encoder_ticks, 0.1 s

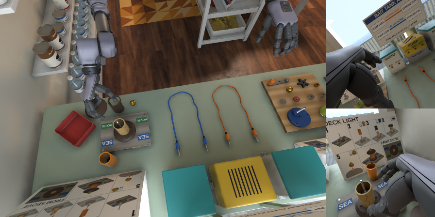R joints -16 17 105 1 -38 73, 462 -354 154, 46 43 -78, 68 -74 0, 66, tips 15 6 125, 24 87 126, 5 87 126, -11 40 66, -27 38 59. L joints -25 4 137 5 -52 5, 395 265 267, 38 -9 -92, -92 -2 -38, 96, tips 15 12 123, 26 -105 124, 5 -106 125, -16 -106 122, -40 -102 103. Torso joints 761. Base. Camera 779 -176 740, -42 5 -91, 19 98 -4
1868,2239,3241,2061,1612,2876,66,15,6,125,24,87,126,5,87,126,-11,40,66,-27,38,59,1763,2099,3605,2107,1457,2107,96,15,12,123,26,-105,124,5,-106,125,-16,-106,122,-40,-102,103,761,0,0,2048

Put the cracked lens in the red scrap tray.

1934,2226,3181,2121,1617,2794,66,15,6,125,24,87,126,5,87,126,-11,40,66,-27,38,59,1762,2101,3606,2108,1457,2109,96,15,12,123,26,-105,124,5,-106,125,-16,-106,122,-40,-102,103,761,0,0,2048
